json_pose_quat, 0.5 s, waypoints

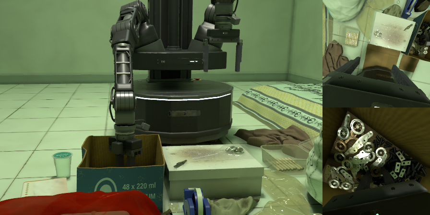R 639 -262 33, 8 0 -100, 73 68 6, 36. L 448 106 381, 0 0 -100, 0 -100 0, 110. Camera 1707 -281 511, -97 12 -21, 12 99 1
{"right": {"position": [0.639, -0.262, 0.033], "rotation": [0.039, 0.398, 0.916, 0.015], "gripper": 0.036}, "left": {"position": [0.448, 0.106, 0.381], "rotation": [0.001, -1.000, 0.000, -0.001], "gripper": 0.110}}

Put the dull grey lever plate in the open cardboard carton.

{"right": {"position": [0.640, -0.261, 0.053], "rotation": [0.039, 0.398, 0.916, 0.014], "gripper": 0.051}, "left": {"position": [0.449, 0.105, 0.381], "rotation": [0.000, -1.000, 0.000, -0.001]}}
